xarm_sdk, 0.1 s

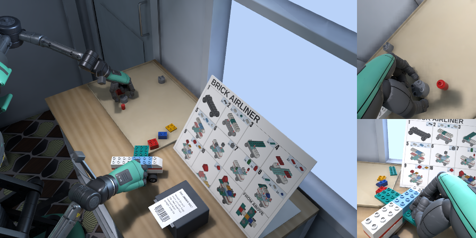R 527 5 911, 11 65 -75, 91 25 34, 0, tips 21 44 80, 17 47 124, 6 44 75, -10 40 66, -22 39 60. L 460 415 854, -1 0 -100, -94 -34 1, 27, tips 15 -18 124, 15 -76 126, 6 -44 74, -10 -40 66, -22 -39 59. Base. Camera 622 -628 1717, 4 72 -69, 100 -6 0
right.set_servo_cartesian([526.7, 4.6, 911.4, 155.7, -34.1, 119.3])
right.set_gripper_position(0)
right.move_thumb(21.3, 43.9, 80.3)
right.move_index(17.4, 46.5, 124.1)
right.move_middle(6.1, 43.6, 74.6)
right.move_ring(-9.8, 40.0, 66.4)
right.move_little(-21.9, 38.6, 59.6)
left.set_servo_cartesian([459.7, 414.6, 854.3, 179.4, 0.0, -70.1])
left.set_gripper_position(236)
left.move_thumb(14.7, -18.2, 124.3)
left.move_index(14.8, -75.9, 125.6)
left.move_middle(6.1, -43.7, 74.0)
left.move_ring(-10.2, -40.0, 66.0)
left.move_little(-21.8, -39.5, 59.0)
base.move(0.0, 0.0, 0.0)

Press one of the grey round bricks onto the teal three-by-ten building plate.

right.set_servo_cartesian([526.7, 4.7, 911.3, 155.7, -34.1, 119.3])
right.move_thumb(21.0, 44.5, 79.8)
right.move_index(16.9, 47.3, 124.7)
right.move_middle(6.0, 43.6, 74.6)
right.move_ring(-9.8, 40.0, 66.3)
left.set_servo_cartesian([459.7, 414.6, 854.6, 179.4, 0.0, -70.1])
left.set_gripper_position(168)
left.move_thumb(14.7, -23.2, 124.3)
left.move_index(14.8, -69.9, 125.6)
left.move_middle(6.1, -43.8, 74.2)
left.move_ring(-10.3, -40.6, 65.4)
left.move_little(-21.5, -39.5, 58.4)
